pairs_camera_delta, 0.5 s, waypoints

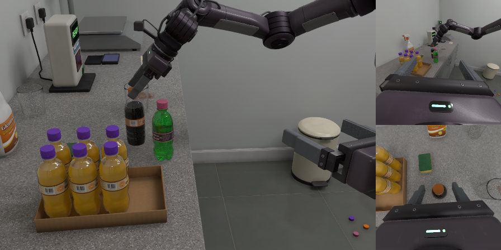R -147 -99 1051, -63 72 30, -11 -47 87, 70. L 195 11 567, -48 -35 80, 87 -12 47, 110. Camera 578, 0 -88 -47

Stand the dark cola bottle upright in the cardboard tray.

R: position x=-1 y=+7 z=+5 rotation rx=-0.2 ry=+0.0 rz=-0.1 grip=-40 | L: position x=+0 y=+0 z=+0 rotation rx=+0.0 ry=+0.0 rz=+0.0
